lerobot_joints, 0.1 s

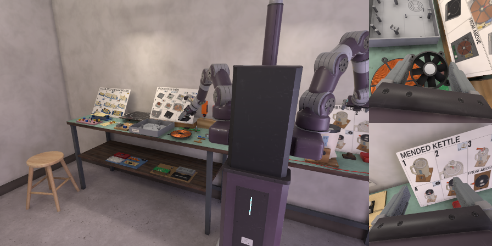R joints 38 17 29 103 131 35 27, 528 -431 291, 84 -11 -53, -13 -99 0, 94. L joints 36 50 39 50 -85 26 -67, 504 625 130, 20 69 -69, 96 -28 1, 79. Torso joints 718. Base. Camera -951 -74 575, 86 41 -29, 43 -90 -1
{"right_j1.pos": 37.9, "right_j2.pos": 17.0, "right_j3.pos": 29.5, "right_j4.pos": 103.3, "right_j5.pos": 130.9, "right_j6.pos": 34.6, "right_j7.pos": 26.8, "right_grip.pos": 100, "left_j1.pos": 35.5, "left_j2.pos": 49.5, "left_j3.pos": 38.8, "left_j4.pos": 49.8, "left_j5.pos": -84.6, "left_j6.pos": 26.3, "left_j7.pos": -66.8, "left_grip.pos": 84, "t1.pos": 717.6, "forward.pos": 0.0, "left.pos": 0.0, "turn_left.pos": 0.0}

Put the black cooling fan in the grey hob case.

{"right_j1.pos": 37.8, "right_j2.pos": 16.9, "right_j3.pos": 29.5, "right_j4.pos": 103.3, "right_j5.pos": 131.1, "right_j6.pos": 34.6, "right_j7.pos": 26.6, "right_grip.pos": 100, "left_j1.pos": 35.5, "left_j2.pos": 49.6, "left_j3.pos": 38.7, "left_j4.pos": 49.8, "left_j5.pos": -84.6, "left_j6.pos": 26.2, "left_j7.pos": -66.9, "left_grip.pos": 73, "t1.pos": 717.7, "forward.pos": -10.4, "left.pos": 50.1, "turn_left.pos": -0.2}
